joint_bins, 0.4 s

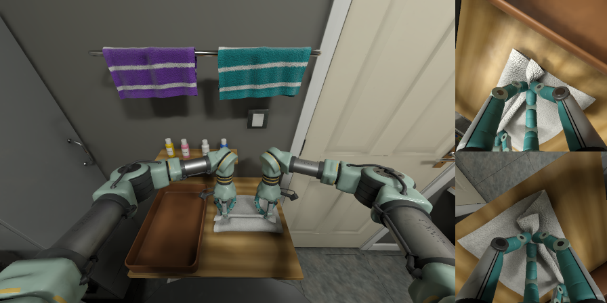R joints 79 31 -92 89 -121 108 84, 475 -157 36, -26 1 -97, -47 87 13, 5, tips 0 -9 147, 8 7 148, -11 7 144. L joints 78 11 -89 77 -125 112 89, 477 12 36, -26 1 -97, 50 86 -12, 0, tips 0 6 147, 8 -9 148, -5 -3 140. Torso joints 397. Base. Head 0 35. Camera 116 -1 599, 82 0 -58, 0 -100 0

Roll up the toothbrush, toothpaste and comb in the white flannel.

128 128 128 128 128 128 128 8 128 128 128 128 128 128 128 128 128 128 128 128 128 128 128 128 4 128 128 128 128 128 128 128 128 128 128 128 128 128 128 128
